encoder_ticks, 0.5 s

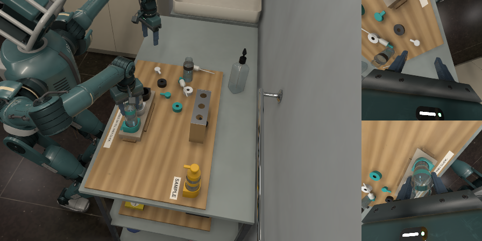R joints 126 25 -110 108 -59 77 120, 383 -61 158, -1 1 -100, -72 -70 0, 48. L joints 131 71 -108 113 -69 104 -87, 369 332 204, 1 0 -100, -76 65 -1, 70. Torso joints 262. Base. Camera 681 -761 1004, -9 63 -78, 98 18 3
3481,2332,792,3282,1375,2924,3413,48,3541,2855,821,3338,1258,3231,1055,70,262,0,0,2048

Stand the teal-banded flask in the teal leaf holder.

3443,2326,760,3310,1323,2872,3437,38,3542,2856,821,3338,1258,3231,1055,70,262,0,0,2048
